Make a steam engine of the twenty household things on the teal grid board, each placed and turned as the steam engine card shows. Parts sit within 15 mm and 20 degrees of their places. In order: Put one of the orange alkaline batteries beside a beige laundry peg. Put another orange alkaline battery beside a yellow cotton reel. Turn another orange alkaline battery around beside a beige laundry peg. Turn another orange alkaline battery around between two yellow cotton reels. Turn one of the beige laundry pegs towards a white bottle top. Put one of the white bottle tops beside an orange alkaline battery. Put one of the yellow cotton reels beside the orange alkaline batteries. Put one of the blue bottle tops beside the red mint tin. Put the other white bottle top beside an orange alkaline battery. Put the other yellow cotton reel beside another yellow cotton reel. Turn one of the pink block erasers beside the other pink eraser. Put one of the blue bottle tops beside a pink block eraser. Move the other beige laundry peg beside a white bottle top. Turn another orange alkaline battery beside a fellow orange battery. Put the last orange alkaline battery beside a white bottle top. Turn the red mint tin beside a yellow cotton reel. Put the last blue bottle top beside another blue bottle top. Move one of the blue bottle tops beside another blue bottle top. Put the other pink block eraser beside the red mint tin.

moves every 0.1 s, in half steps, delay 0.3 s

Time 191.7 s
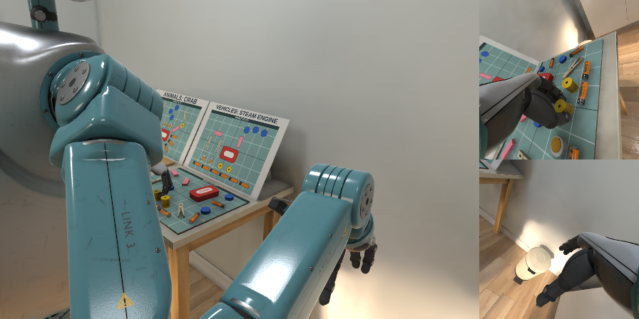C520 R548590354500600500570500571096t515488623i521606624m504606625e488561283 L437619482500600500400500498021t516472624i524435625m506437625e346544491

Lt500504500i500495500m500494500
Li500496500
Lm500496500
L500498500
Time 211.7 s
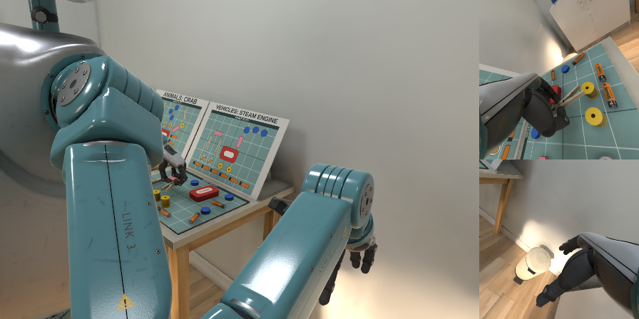C520 R548590354500600500570500571096t515488623i521606624m504606625e488561283 L450614490500600501406499534001t518466606i518442608m506457565e362539498

L476512548500538500500
L487508527500522500500
L497504510
hold
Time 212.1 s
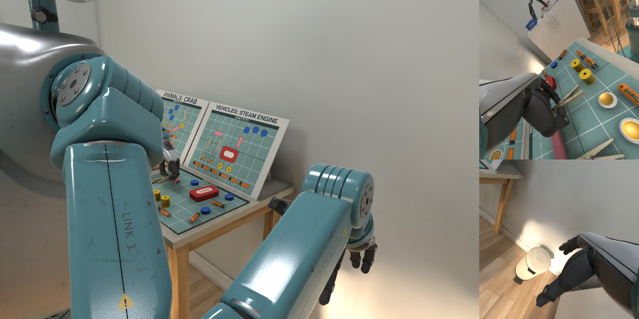C520 R548590354500600500570500571096t515488623i521606624m504606625e488561283 L443616504500600500424500565002t518466606i518442608m506456563e365541498

L500500500
L500500500
L500512500
L500528500
L500536500
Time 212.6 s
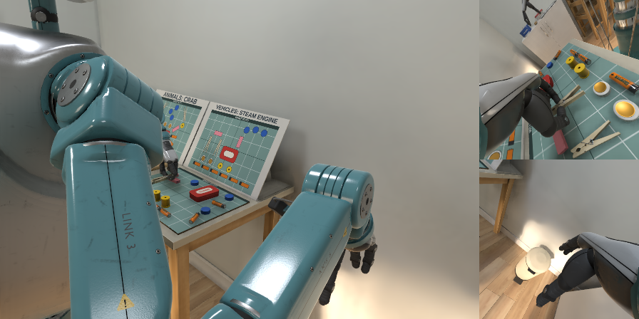C520 R548590354500600500570500571096t515488623i521606624m504606625e488561283 L442617506500600500428500569002t518466606i518442608m506456563e367542498

L500536500
L500526500
L499518498t500496499i501505497
L500510500t500499500i500502499
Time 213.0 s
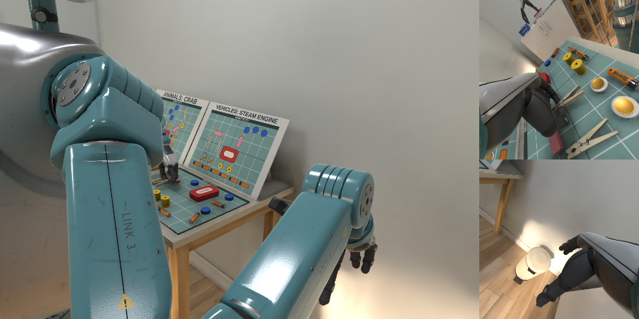C520 R548590354500600500570500571096t515488623i521606624m504606625e488561283 L442621506500600500428500569002t518466606i518442608m506456563e369545498

Lt500501500i500499500
hold
Lt500502500i500498500
Lt500503499i500497500
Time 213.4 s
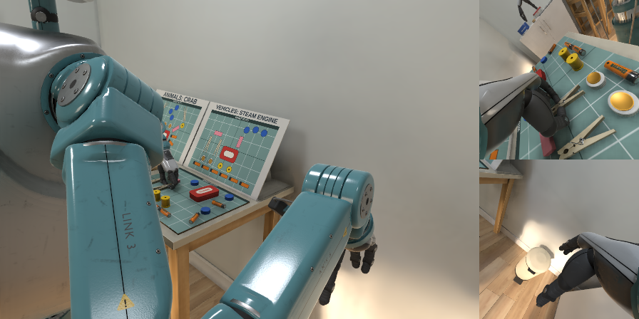C520 R548590354500600500570500571096t515488623i521606624m504606625e488561283 L442626506500600500428500569002t518466606i518442608m506456563e370547497

Lt500505500i499493501m500500501
L500502500t500505500i499492500m500501505
Lt500502501i499492501m500500506
L500500500i499494501m500500506
